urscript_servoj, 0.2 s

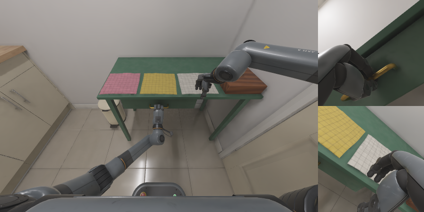R joints 86 89 -81 113 -104 57 -130, 552 -218 914, 0 1 -100, 100 -1 0, 54, tips 17 11 123, 27 82 125, 6 82 124, -13 41 66. L joints 16 7 -43 57 -118 -57 139, 620 -11 705, 94 -2 -33, -33 -1 -94, 0, tips 17 -44 122, 24 -54 124, 6 -51 124, -14 -57 120. Torso joints 533. Base. Head 0 49. Camera 131 -1 1285, 66 0 -75, 0 -100 0
servoj([1.4932, 1.5611, -1.4128, 1.9707, -1.8115, 0.9972, -2.2602]) # right
rq_move(110) # right
set_thumb([0.017, 0.011, 0.123]) # right
set_index([0.027, 0.082, 0.125]) # right
set_middle([0.006, 0.082, 0.124]) # right
set_ring([-0.013, 0.041, 0.066]) # right
servoj([0.2878, 0.1143, -0.7503, 0.9915, -2.0596, -0.9898, 2.4291]) # left
rq_move(255) # left
set_thumb([0.017, -0.044, 0.122]) # left
set_index([0.024, -0.054, 0.124]) # left
set_middle([0.006, -0.051, 0.124]) # left
set_ring([-0.014, -0.057, 0.120]) # left
set_torso([0.533])
set_base([0.000, 0.000, 0.0000])
set_head([-0.0007, 0.8508])

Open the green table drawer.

servoj([1.4952, 1.5678, -1.4111, 1.9812, -1.8136, 0.9993, -2.2552]) # right
set_index([0.027, 0.082, 0.124]) # right
servoj([0.2526, 0.1278, -0.7603, 1.0448, -2.0614, -0.9979, 2.4061]) # left
set_thumb([0.022, -0.074, 0.104]) # left
set_index([0.022, -0.034, 0.114]) # left
set_middle([0.006, -0.042, 0.119]) # left
set_ring([-0.014, -0.054, 0.119]) # left
set_base([0.000, 0.000, 0.0004])
set_head([-0.0023, 0.8508])
